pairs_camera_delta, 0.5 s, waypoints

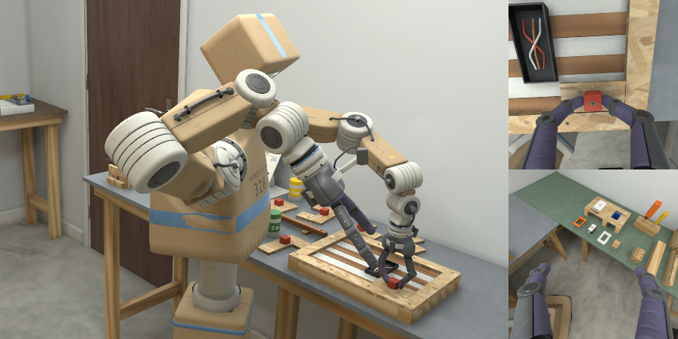R 188 119 958, 61 79 9, -16 24 -96, 126, tips 0 -74 146, 0 74 147. L 383 305 1606, -1 93 36, 73 25 -63, 23, tips 0 20 146, 0 -20 146. Base. Camera 1675, 7 -95 -31

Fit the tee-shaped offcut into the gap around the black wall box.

R: position x=+0 y=+0 z=+0 | L: position x=+3 y=-50 z=+7 rotation rx=-0.8 ry=-4.0 rz=-2.3 grip=+22 thumb thumb_x=+0 thumb_y=+11 thumb_z=+0 index index_x=+0 index_y=-11 index_z=+0 | base forward=+0 left=+0 turn_left=+0.0
